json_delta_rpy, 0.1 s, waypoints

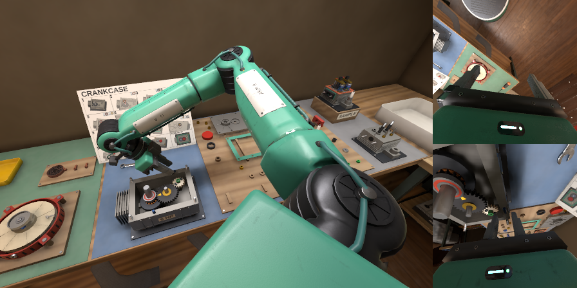R 509 -271 103, -29 -49 -82, 85 -52 0, 30. L 465 317 428, 0 0 -100, 0 100 0, 110. Base. Head -49 42. Camera 110 -62 598, 49 -56 -68, -75 -66 0

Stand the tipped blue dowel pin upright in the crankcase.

{"right": {"position": {"x": 1.3, "y": -1.5, "z": 0.0}}, "left": {"position": {"x": 0.6, "y": 0.9, "z": -0.3}, "rotation": {"roll": 0.0, "pitch": -0.1, "yaw": 0.0}}, "head": {"pan": 0.2, "tilt": 0.0}}
